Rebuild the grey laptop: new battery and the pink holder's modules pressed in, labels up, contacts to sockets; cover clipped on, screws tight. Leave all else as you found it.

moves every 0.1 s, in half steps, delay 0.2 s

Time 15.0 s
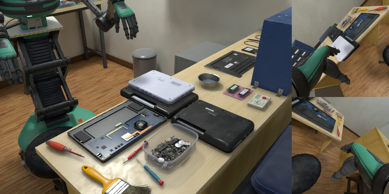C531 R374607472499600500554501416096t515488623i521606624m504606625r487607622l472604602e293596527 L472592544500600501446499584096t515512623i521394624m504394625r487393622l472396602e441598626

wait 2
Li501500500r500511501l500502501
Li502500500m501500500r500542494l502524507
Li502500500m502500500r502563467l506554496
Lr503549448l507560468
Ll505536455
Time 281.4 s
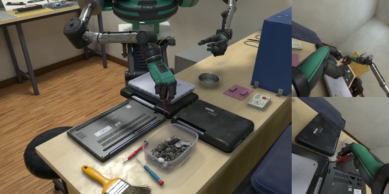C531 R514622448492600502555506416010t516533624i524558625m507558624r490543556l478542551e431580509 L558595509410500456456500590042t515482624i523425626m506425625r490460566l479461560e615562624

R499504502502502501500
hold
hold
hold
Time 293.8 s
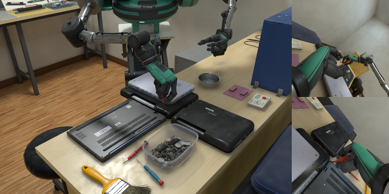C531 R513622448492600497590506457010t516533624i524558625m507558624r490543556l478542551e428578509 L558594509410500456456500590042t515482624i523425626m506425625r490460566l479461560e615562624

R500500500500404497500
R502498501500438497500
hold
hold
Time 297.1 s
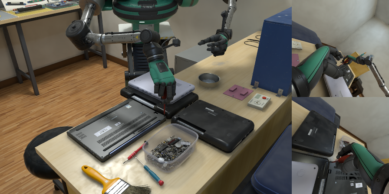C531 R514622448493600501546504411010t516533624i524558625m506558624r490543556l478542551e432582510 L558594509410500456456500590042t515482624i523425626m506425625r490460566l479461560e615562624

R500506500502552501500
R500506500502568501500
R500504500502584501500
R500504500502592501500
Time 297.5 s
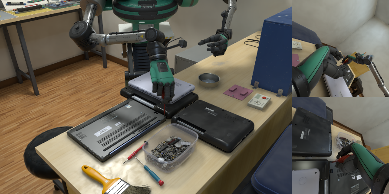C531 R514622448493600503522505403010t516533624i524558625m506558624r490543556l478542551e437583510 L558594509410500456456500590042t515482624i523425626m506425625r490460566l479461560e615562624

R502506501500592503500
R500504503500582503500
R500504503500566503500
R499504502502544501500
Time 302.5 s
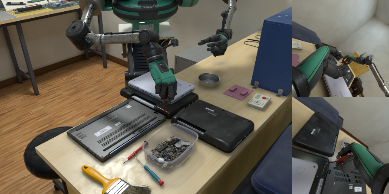C531 R515622448492600501550505414010t516533624i524558625m506558624r490543556l478542551e432582510 L558594509410500456456500590042t515482624i523425626m506425625r490460566l479461560e615562624

hold
R500506500502508501500
R500506500502522501500
R500506500502538501500
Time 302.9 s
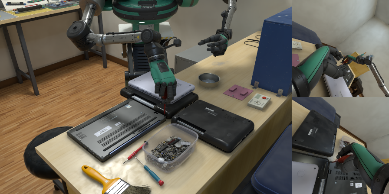C531 R515622448492600501546505411010t516533624i524558625m506558624r490543556l478542551e433582510 L558594509410500456456500590042t515482624i523425626m506425625r490460566l479461560e615562624

R500506500502552501500
R500506500502568501500
R500506500500584500500
R500506500499592502500
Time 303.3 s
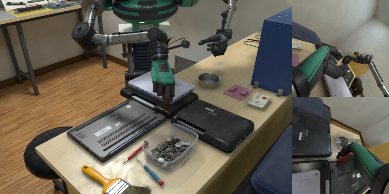C531 R515622448492600504516505402010t516533624i524558625m506558624r490543556l478542551e438583510 L558594509410500456456500590042t515482624i523425626m506425625r490460566l479461560e615562624

R500506500500592503500
R499504502502582501500
R499504502502568501500
R499506502502546501500
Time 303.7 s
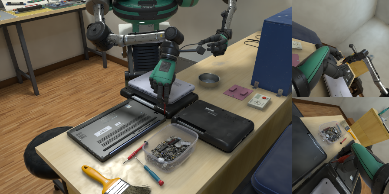C531 R515622448496600507454505411010t516533624i524558625m506558624r490543556l478542551e453583510 L558594509410500456456500590042t515482624i523425626m506425625r490460566l479461560e615562624

hold
hold
hold
R499498502e498492496
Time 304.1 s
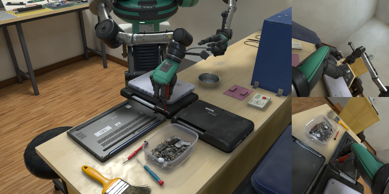C531 R515622448498600508432505427010t516533624i524558625m506558624r490543556l478542551e463581511 L558594509410500456456500590042t515482624i523425626m506425625r490460566l479461560e615562624

R500490503502494501500e488486490
R502490501500460500500e454494486
R502496501500420500500e419508489
R497498503500400500500
R497500503500396500500
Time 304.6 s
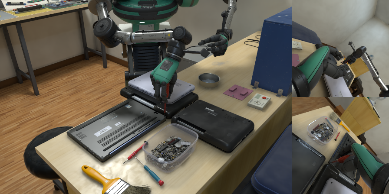C531 R515621448497600508441505419010t516533624i524558625m506558624r490543556l478542551e459580509 L558595508410500456456500590042t515482624i523425626m506425625r490460566l479461560e615562624

R500500503500396500500
R500498503500396500500
R499498502501396498500
R497498500501396498500
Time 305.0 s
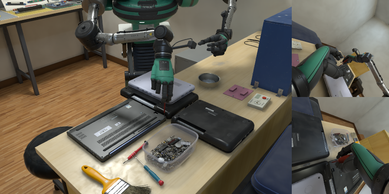C531 R515621448492600504510505401010t516533624i524558625m506558624r490543556l478542551e440582509 L558594508410500456456500590042t515482624i523425626m506425625r490460566l479461560e615562624

R497498500501398498500
R497498500501398498500
R498498499500396497500
R497498497500396497500
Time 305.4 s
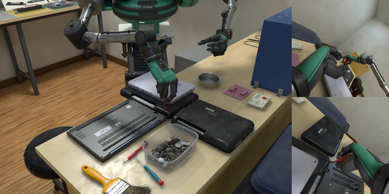C531 R514621448490600499575507434010t516533624i524558625m506558624r490543556l478542551e430580509 L558594509410500456456500590042t515482624i523425626m506425625r490460566l479461560e615562624

R498498499501396498500
R498498499501404498500
R502498501501438498500
R502498501501476498500
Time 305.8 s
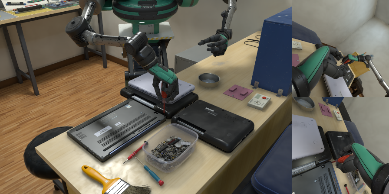C531 R514622448494600493600506503010t516533624i524558625m506558624r490543556l478542551e435576507 L558594508410500456456500590042t515482624i523425626m506425625r490460566l479461560e615562624

hold
hold
R497500500
R496502499
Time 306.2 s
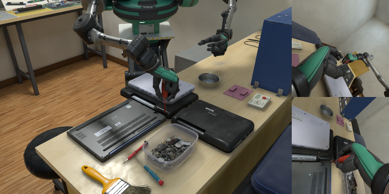C531 R514621448497600493595505530010t516533624i524558625m506558624r490543556l478542551e442574505 L558595508410500456456500590042t515482624i523425626m506425625r490460566l479461560e615562624

R497504500
R497504500
hold
R500500500
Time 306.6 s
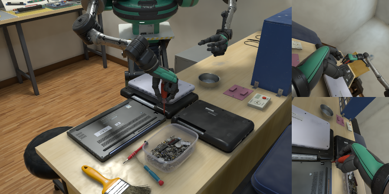C531 R514622448497600493595505530010t516533624i524558625m506558624r490543556l478542551e441574505 L558595508410500456456500590042t515482624i523425626m506425625r490460566l479461560e615562624

hold
Rt499515495m499491496
R500500500
hold
R502500501
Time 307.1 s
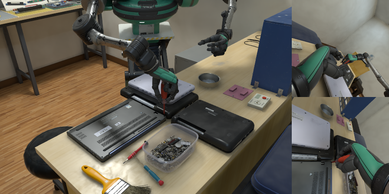C531 R514622448497600493595505530010t516533624i524558625m506558624r490543556l478542551e441574505 L558595508410500456456500590042t515482624i523425626m506425625r490460566l479461560e615562624

R502500501
hold
hold
R500500500500508500500
R500502500500520500500
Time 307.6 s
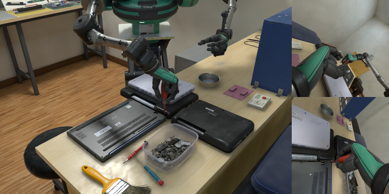C531 R514623448497600493595505530010t515533624i524558625m506558624r490543556l478542551e442574505 L558595508410500456456500590042t515482624i523425626m506425625r490460566l479461560e615562624

R503504500500534500500
R503506500500546500500
R502506501500558500500
R502504501500572500500
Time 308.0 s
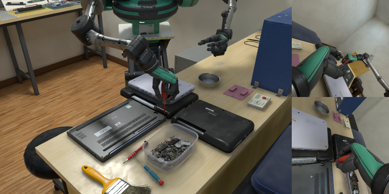C531 R514623448496600493598505517010t515533624i524558625m506558624r490543556l478542551e439576506 L558594509410500456456500590042t515482624i523425626m506425625r490460566l479461560e615562624

R504506501500580500500
R503506500500586500500
R502506501500586500500
R502506501500582500500
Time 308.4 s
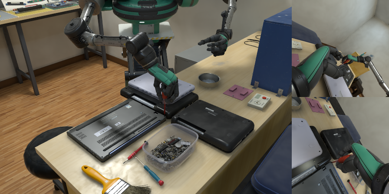C531 R515623448493600496595506468010t515533624i524558625m506558624r490543556l478542551e431579509 L558595509410500456456500590042t515482624i523425626m506425625r490460566l479461560e615562624

R502504501500572500500
R500504500500558500500
R500506500499540502500
R500504500499520502500
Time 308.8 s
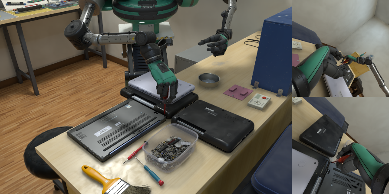C531 R515622448492600500561505421010t515533624i524558625m505558624r490543556l478542551e431582510 L558595509410500456456500590042t515482624i523425626m506425625r490460566l479461560e615562624

hold
R499504502502500501500
hold
hold
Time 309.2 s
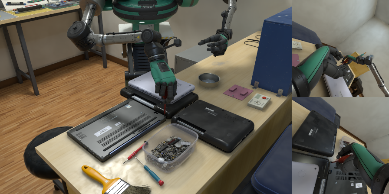C531 R515622448492600501546505411010t515533624i524558625m505558624r490543556l478542551e433583510 L558594509410500456456500590042t515482624i523425626m506425625r490460566l479461560e615562624

R500506500500508500500
R498504499500522500500
R498504499502538501500
R500506497502552501500
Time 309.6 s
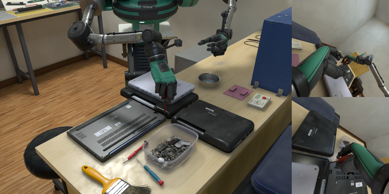C531 R515622448492600501542504410010t515533624i524558625m505558624r490543556l478542551e434583510 L558594509410500456456500590042t515482624i523425626m506425625r490460566l479461560e615562624

R501506498502568501500
R501506498502584501500
R500504497502592501500
R498504499502592501500
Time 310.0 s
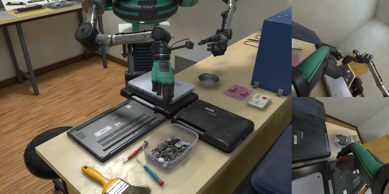C531 R515622448493600505502505400010t515533624i524558625m505558624r490543556l478542551e441584510 L558594509410500456456500590042t515482624i523425626m506425625r490460566l479461560e615562624

R500506500500582503500
R500504500500566503500
R499504502500544500500
R499504502500522500500
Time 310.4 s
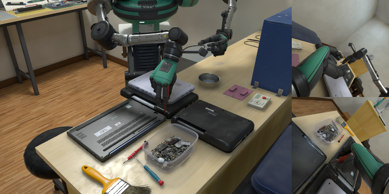C531 R515622448497600508444505417010t515533624i524558625m505558624r490543556l478542551e457583511 L558594509410500456456500590042t515482624i523425626m506425625r490460566l479461560e615562624

hold
hold
R499498502
R499492502502492501500e488488490
R500490500500458500500e450492483
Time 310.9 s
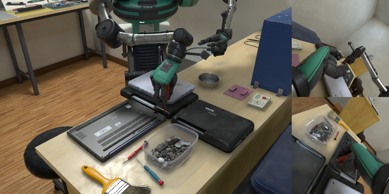C531 R515622448498600508432505426010t515533624i524558625m505558624r490543556l478542551e463581511 L558594509410500456456500590042t515482624i523425626m506425625r490460566l479461560e615562624

R499494502501420498500t501515495i499495499m500492497e416506486
R498500506501402498500
R499500504501396498500
R497500503501396498500
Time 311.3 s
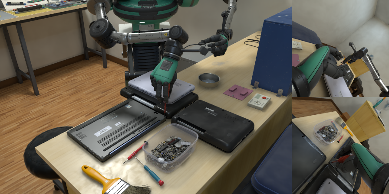C531 R515621448496600508456505410010t515533624i524558625m506558624r490543556l478542551e454581509 L558595508410500456456500590042t515482624i523425626m506425625r490460566l479461560e615562624

R497498503501396498500
R499498502501396498500
R497498500501396498500
R496498499503396497500
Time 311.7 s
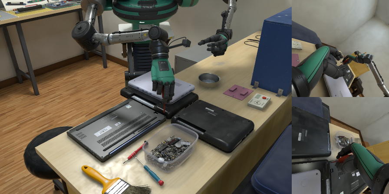C531 R515622448492600504529507405010t516533624i524558625m506558625r490543556l478542551e436582510 L558595508410500456456500590042t515482624i523425626m506425625r490460566l479461560e615562624

R496498499501396496500
R498498499501398496500
R500496497501398498500
R500498497501396498500
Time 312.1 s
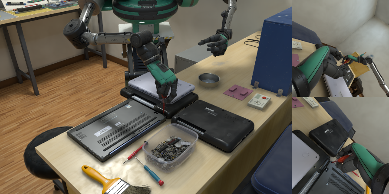C531 R514622448490600500581508442010t516533624i524558625m506558625r490543556l478542551e430580509 L558594509410500456456500590042t515482624i523425626m506425625r490460566l479461560e615562624

R500498500501402498500
R502498501501438498500e548470485
hold
R497500500
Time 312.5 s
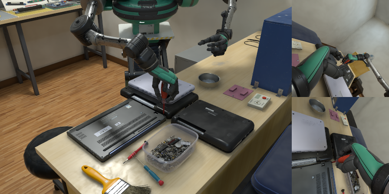C531 R514622448494600495598507521010t516533624i524558625m506558625r490543556l478542551e441575506 L558595508410500456456500590042t515482624i523425626m506425625r490460566l479461560e615562624

R497500500500500500500
hold
hold
R504498501
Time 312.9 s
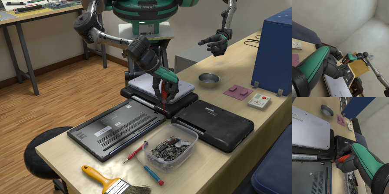C531 R514622448495600494595506531010t516533624i524558625m506558625r490543556l478542551e443573505 L558594508410500456456500590042t515482624i523425626m506425625r490460566l479461560e615562624

R506498502
R504502501
R500504500
R500504500
